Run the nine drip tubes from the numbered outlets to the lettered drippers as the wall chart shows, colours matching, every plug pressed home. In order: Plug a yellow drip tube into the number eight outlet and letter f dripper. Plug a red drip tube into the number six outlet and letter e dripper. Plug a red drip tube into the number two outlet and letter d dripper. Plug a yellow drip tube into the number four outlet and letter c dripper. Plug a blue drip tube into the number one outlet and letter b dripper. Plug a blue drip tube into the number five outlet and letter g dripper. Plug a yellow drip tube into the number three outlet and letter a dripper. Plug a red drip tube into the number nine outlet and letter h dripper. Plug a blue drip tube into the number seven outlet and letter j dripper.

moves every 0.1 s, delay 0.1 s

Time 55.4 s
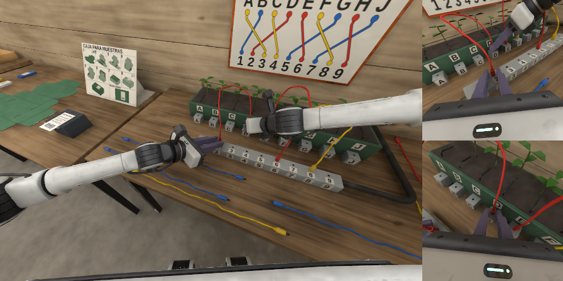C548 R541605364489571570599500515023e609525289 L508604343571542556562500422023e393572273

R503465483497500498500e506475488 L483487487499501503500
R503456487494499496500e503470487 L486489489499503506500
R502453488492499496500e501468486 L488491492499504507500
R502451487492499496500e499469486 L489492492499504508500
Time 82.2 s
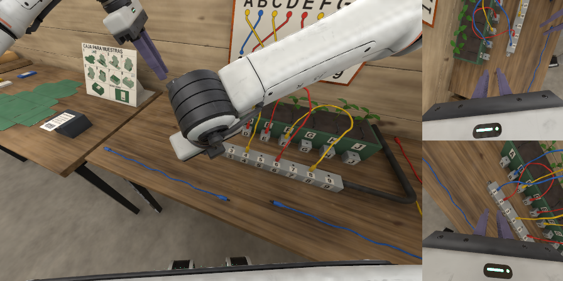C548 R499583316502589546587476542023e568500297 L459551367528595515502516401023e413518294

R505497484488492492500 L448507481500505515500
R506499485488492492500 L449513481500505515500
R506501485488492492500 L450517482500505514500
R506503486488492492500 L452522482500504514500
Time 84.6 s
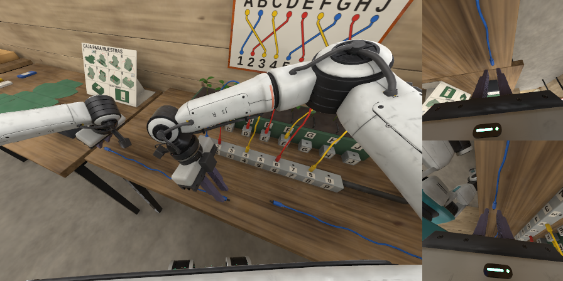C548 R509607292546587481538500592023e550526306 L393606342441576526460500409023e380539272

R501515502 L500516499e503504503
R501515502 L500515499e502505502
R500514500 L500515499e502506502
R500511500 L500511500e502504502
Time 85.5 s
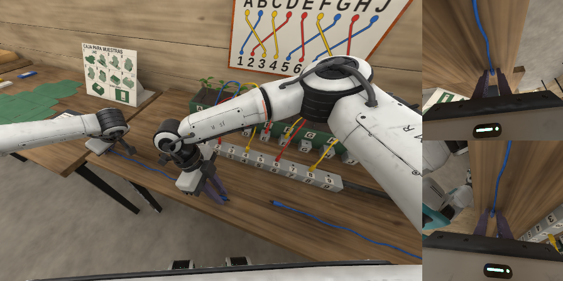C548 R510615292547587482537500593023e549531306 L393615341441576525461500408023e382542274

hold
hold
L500502500
hold
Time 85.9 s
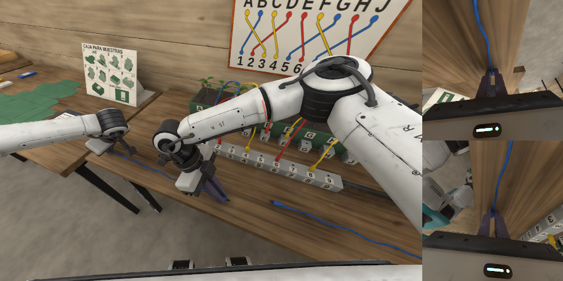C548 R509615292547587482536500593011e548531306 L393615341440576526461500408011e382542274

hold
hold
R500491501501500503500 L502490499501498497500
R500481501502500506500 L504477498503495495500
R499478502503501509500 L510472496506492493500
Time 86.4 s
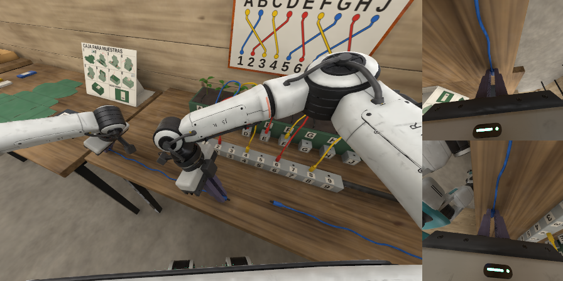C548 R510613292544588483536500593011e550530306 L394612341442578525463502407011e381542273

R497481503504501511500e524481499 L516475494508489490500
R495481505504500512500 L522476492508488489500
R494480507504500512500 L526475490508488489500
R494478508504500512500 L529474489508487490500
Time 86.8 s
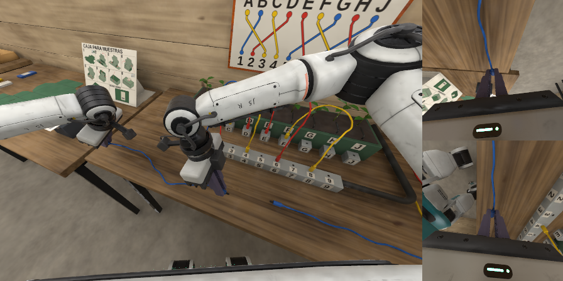C548 R508604294528595489536500593011e560522306 L402600338450583526480518404011e380538271

R494477508504500512500 L531474489508487490500
R494477509504500512500 L531476489508487490500
R494477510503500512500 L531477489508487490500e505488506
R494478510503500511500 L530478490508487490500e507478506
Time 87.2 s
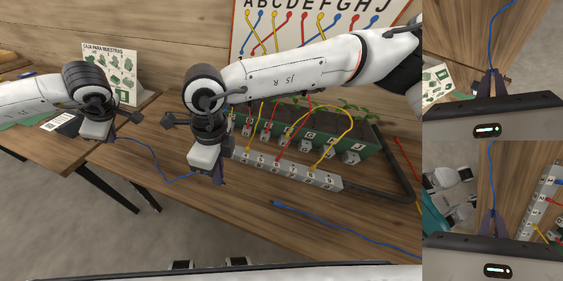C548 R505593298509599495536501593011e572517304 L416589333458586528503532405011e381535273

R495479510504500511500 L529480491508487490500e509475506
R495480511504500511500 L528482492508487490500e508475504
R495481511504500511500 L527483492509486490500e508479504
R495485510504500511500 L526485492509486491500e510481505
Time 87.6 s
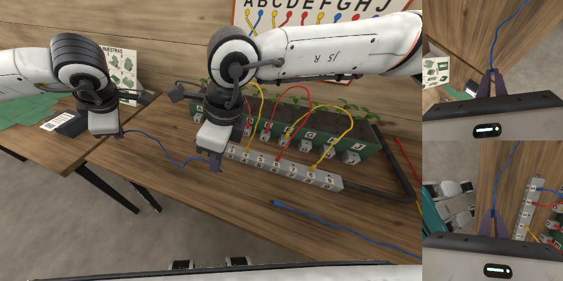C548 R503584303492600501536502593011e582514301 L429580329465588532527542414011e384525275

R495487510504500510500 L525486493508487491500e509483504
R495490510504500510500 L523488494508487491500e508487504
R495492511504500510500 L522489494509486491500e509486504
R495496510503500510500 L522490495509486491500e511484504
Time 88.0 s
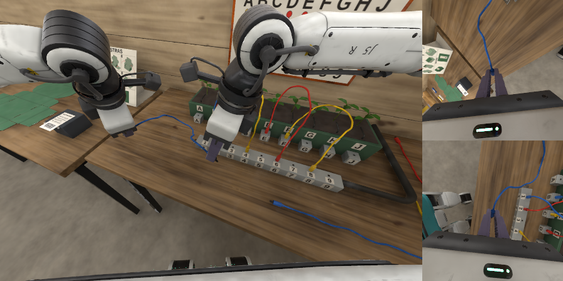C548 R500578307476597507535502594011e590515298 L440574326469588537550548428011e388518277

R495499510503500510500 L521491495508486491500e511488505
R495502509504500509500 L520493495509486492500
R494505509504500509500 L519494495509486492500
R493508509504500509500 L518495496509487492500e513485503
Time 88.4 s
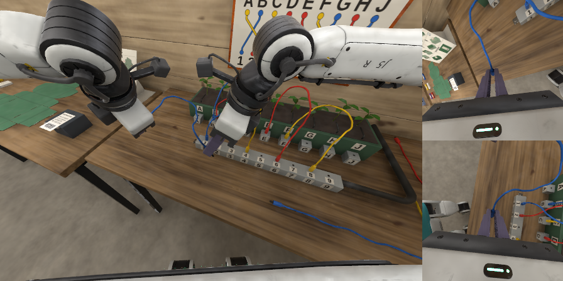C548 R498578312463592512535502594011e597519296 L449570323472586543570549448011e393512280

R493510509504500509500 L517496496509487492500e515482502
R493513509504500509500 L516497496510486492500
R493515509503500508500 L514498497510486493500
R492516508503500508500 L513500497509486493500e518486504
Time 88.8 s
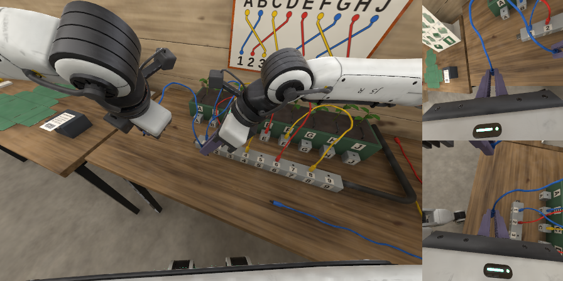C548 R495583316451585517535501594011e602526295 L456569322472582550585546472011e400507282

R492517507504500508500 L512500497510486493500e519483502
R493517505504500508500 L510501497510486493500e518490504
R494516505503500507500 L507503498510487494500e518490504
R495515505503499506500 L505505499509489495500e518488502
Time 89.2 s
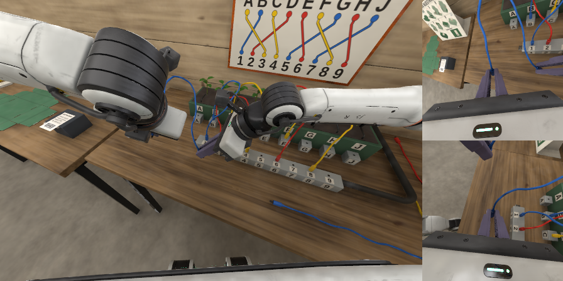C548 R492591319441578521534501594011e605534293 L461569321469577555592539498011e408501284

R496513503502499505500 L504505499507491496500e515492502
R498508501 L502503499504494497500
hold
hold
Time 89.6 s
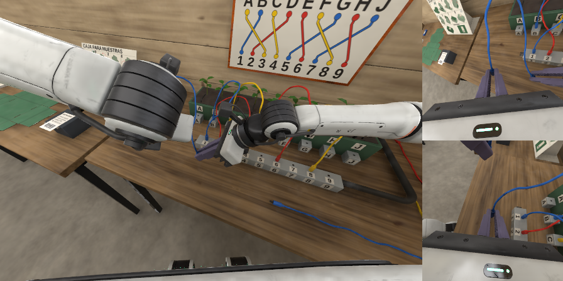C548 R490595320436574522533501594011e607539292 L462571320466574559593533512012e414498285

hold
hold
B500500494
B500500484
B500500473
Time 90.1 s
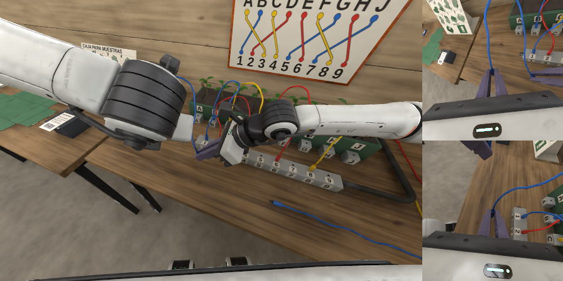C548 R490595320437574522533501594011e608539291 L462571320466574558594533512011e414498286

R501500500 L501500500 B500500462
R501500500 B500500451
R501500500 L501500500 B500500443
R501500500 B500500436
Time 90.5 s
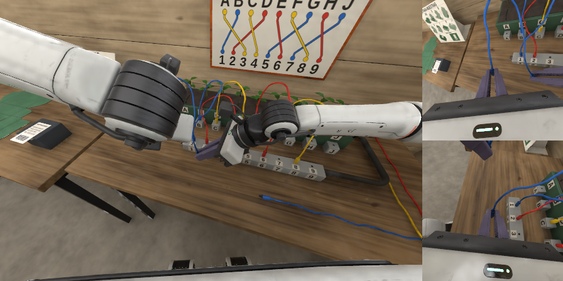C548 R490595320437574522533501594011e607539292 L463571320466574558594533512011e414498285

B500500430
B500500426
B500500425
B500500425
